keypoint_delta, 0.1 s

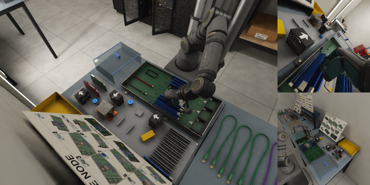R 109 642 384, 0 100 0, -83 0 56, 0, tips 18 37 68, 15 39 104, 5 37 62. Base. Camera 684, -4 81 58, 100 5 0

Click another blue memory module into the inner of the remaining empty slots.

R496499496500500499500500499t501500500i499504501m500500500 B500500500
